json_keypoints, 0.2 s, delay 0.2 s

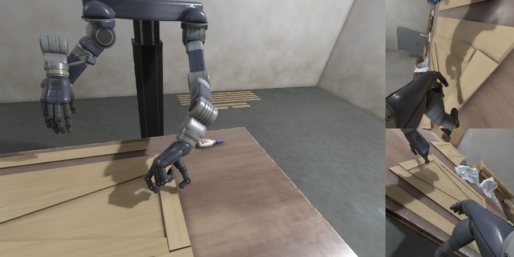R 446 -313 117, 0 0 -100, 100 0 0, 96, tips 15 -12 123, 21 106 124, 4 106 125, -13 107 122, -28 104 102. L 739 -35 35, 56 0 -83, 0 100 0, 37, tips 15 -11 113, 16 -83 114, 6 -43 70, -10 -42 60, -22 -40 55. Camera 1094 -105 490, -78 27 -56, 28 96 7
{"right": {"points": [446.3, -313.4, 236.8, 388.0, -313.1, 116.9, 504.0, -313.2, 116.6], "thumb": [14.9, -12.0, 123.1], "index": [21.1, 105.6, 124.2], "middle": [3.9, 106.3, 125.3], "ring": [-12.6, 106.7, 121.6], "little": [-28.2, 104.3, 102.2]}, "left": {"points": [671.7, -35.1, 134.6, 739.1, -6.9, 35.2, 738.9, -64.0, 35.3], "thumb": [15.2, -11.0, 112.9], "index": [15.5, -83.5, 114.2], "middle": [6.4, -42.8, 70.0], "ring": [-10.4, -41.8, 60.3], "little": [-21.7, -40.1, 54.8]}}

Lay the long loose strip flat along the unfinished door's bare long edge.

{"right": {"points": [446.1, -313.3, 236.8, 388.0, -313.1, 116.9, 504.0, -313.3, 116.7]}, "left": {"points": [672.1, -35.2, 173.9, 739.5, -7.1, 74.5, 739.3, -64.1, 74.6], "thumb": [15.2, -10.9, 112.9], "index": [15.0, -82.9, 114.2], "middle": [6.4, -43.7, 74.1], "ring": [-10.4, -40.2, 65.2], "little": [-20.9, -38.5, 58.8]}}
